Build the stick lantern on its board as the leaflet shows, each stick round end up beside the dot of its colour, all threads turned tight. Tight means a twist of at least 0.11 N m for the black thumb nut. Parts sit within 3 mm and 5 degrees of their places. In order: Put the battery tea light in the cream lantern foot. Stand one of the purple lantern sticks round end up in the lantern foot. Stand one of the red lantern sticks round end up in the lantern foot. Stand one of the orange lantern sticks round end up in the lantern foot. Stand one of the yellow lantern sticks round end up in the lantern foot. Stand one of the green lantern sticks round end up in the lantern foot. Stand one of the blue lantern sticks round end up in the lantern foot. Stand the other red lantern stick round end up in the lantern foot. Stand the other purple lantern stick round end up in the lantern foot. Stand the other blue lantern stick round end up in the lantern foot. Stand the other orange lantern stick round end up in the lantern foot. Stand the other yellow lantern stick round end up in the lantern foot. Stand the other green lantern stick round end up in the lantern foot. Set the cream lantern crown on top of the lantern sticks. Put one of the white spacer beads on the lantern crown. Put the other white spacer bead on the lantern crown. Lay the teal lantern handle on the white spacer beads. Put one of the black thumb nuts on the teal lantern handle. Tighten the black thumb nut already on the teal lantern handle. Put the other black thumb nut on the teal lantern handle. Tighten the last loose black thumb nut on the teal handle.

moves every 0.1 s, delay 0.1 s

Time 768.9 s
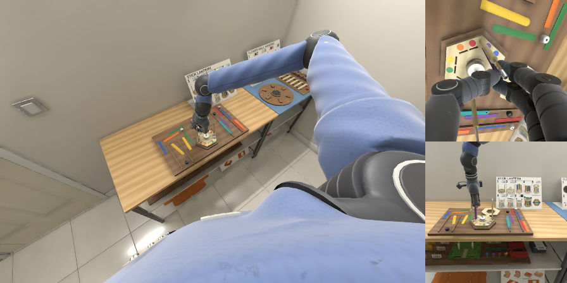C555 R477681401486595526431471566000t500494676i515507678m485505677e590562389 E480555

Rt500502499i500498499m500499499
Rt500499500i500501500m500501500
Rt500498500i500502500m500502500
Rt500496500i500503500m500503500
Rt500495500i500504500m500505500
Rt500490501i500508500m500508501
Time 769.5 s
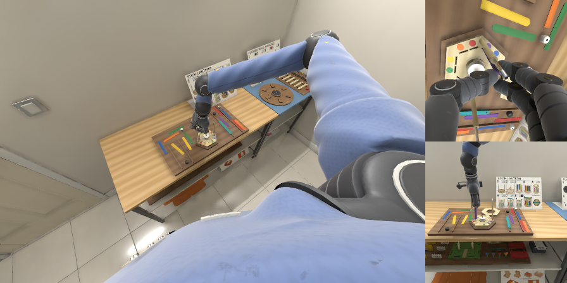C555 R477681401486595526431471566000t500492676i515509678m485507677e590562389 E480555

Rt500492501
Ri500504501m500505501
Rt500499500i500501500
R499498498
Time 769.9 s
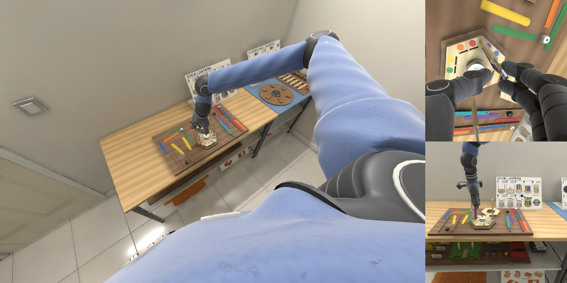C555 R477681401486595526431471566011t500482677i515516678m485515678e590562389 E480555

R499495498e498496500
R499491499
R499487499
R499485500
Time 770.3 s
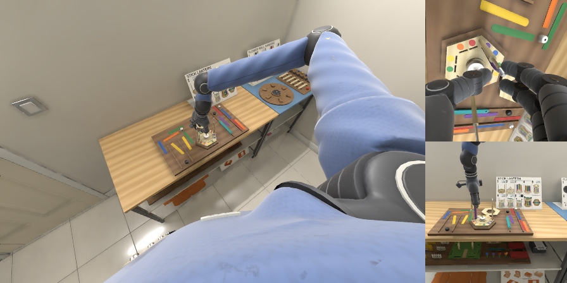C555 R477678401486595526431471566010t500483677i515516678m485516678e590559389 E480555

R498483504
R495482511500502500500
R491488520499505500500
R489495527497508501500t500495500i500505500m500505500e491497503
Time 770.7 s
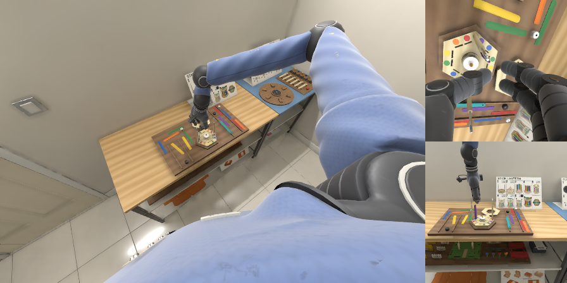C555 R476671405486595527432471568010t500483677i515516678m485516678e590556389 E480555

R488500528496511502500t500487500i500514500m500514500
R489500528496513503500t500479500i500521500m500521500
R491501528496514503500t500474500i500526500m500526500
R494503528496514502500t500473500i500528500m500528500
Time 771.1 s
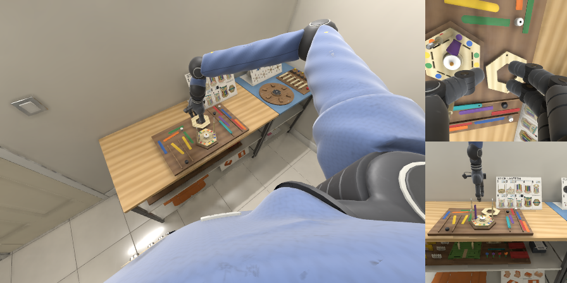C555 R471671418487597522446474580041t500467677i515531678m485531678e585555390 E480555

R498505528496514502500t500473500i500528500m500528500e493507501
R502505528497514502500t500474500i500527500m500527500e497507500
R506506527497514502500e498507500
R509508525496514502500
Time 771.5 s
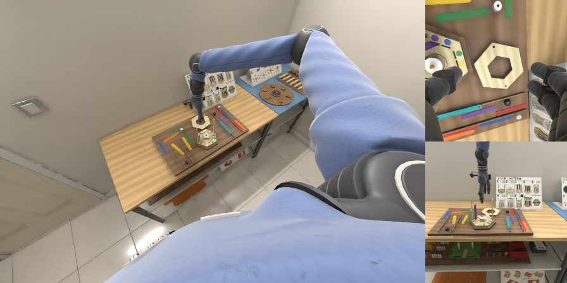C555 R471675431489598518465479591107t500434677i515564678m485564679e582559391 E480555

R511506526497515502500
R513507525497515502500
R515507523497514501500i500501500
R516507522497514501500
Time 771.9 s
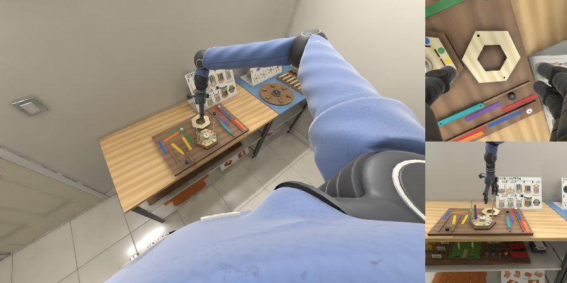C555 R477679442489598514487484598118t500429677i515570678m485570678e582562391 E480555

R517508522496514501500e500507499
R518508522496514501500e498505500
R518507521497514501500
R519508520497515500500
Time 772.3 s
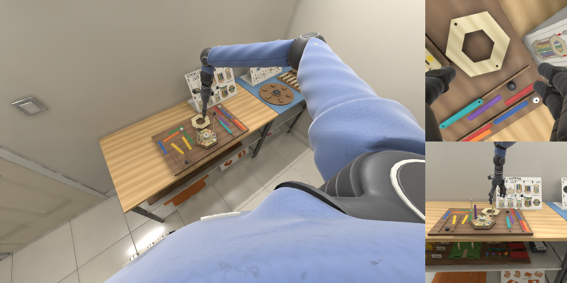C555 R485682452490599510509491599119t500429677i515570678m485570678e582564390 E480555

R520508519497515500500
R519508519497514500500
R520508519497514500500
R520508519497514500500
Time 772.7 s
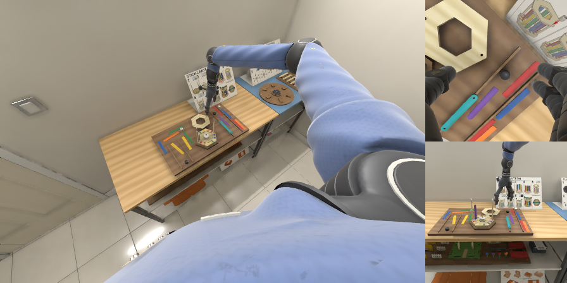C555 R494687461491599506531497595119t500429677i515570678m485570678e581568390 E480555

R520508518497515499500
R520508519497515499500e485507502
R520508519497514499500
R520508519497514499500
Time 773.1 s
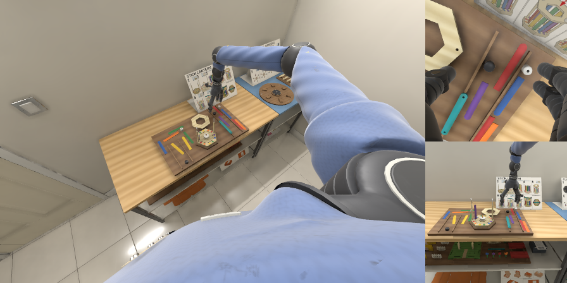C555 R503692470493600502551502586119t500429677i515570678m485570678e578571390 E480555

R520509518497514499500
R520509518497514499500
R519510517498513499500
R518510517499511498500
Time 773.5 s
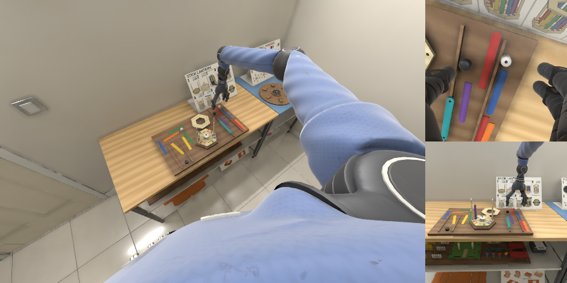C555 R512696478493600497568507573119t500429677i515570678m485570678e571575391 E480555

R517509515499508498500
R514509512499505499500
R510509508
R507508504501501499500
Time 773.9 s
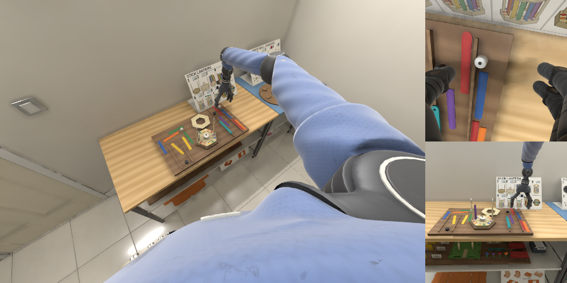C555 R520702485494600495576508565119t500429677i515570678m485570678e560579391 E480555

R504507501
R501507498
hold
hold
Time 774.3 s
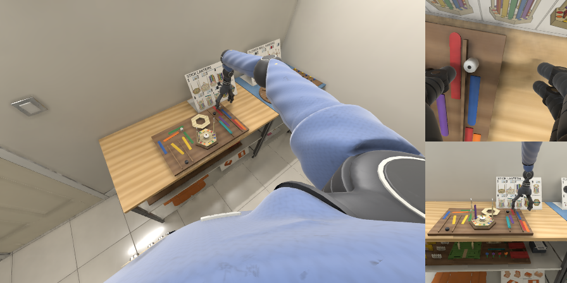C555 R521706487494600495576507564119t500429677i515570678m485570678e554582391 E480555

hold
hold
R499499495
R498501493
R498502493
